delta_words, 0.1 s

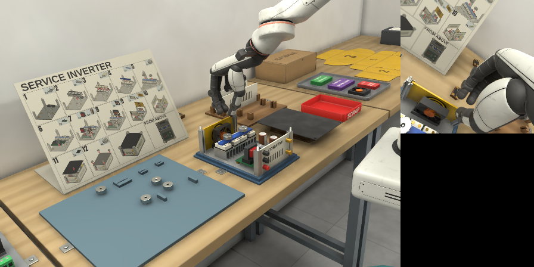R 48 413 1050, -7 100 4, -69 -8 72, 14, tips 21 49 176, 34 84 178, 9 85 177, -14 57 91, -30 54 82. Base. Camera 512, -3 42 91, 100 7 0

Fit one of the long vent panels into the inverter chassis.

R right 8 up 28 away 39 tipaway 0 open 1t500500500i500500500m500500500r500500502l500500501 B500500500
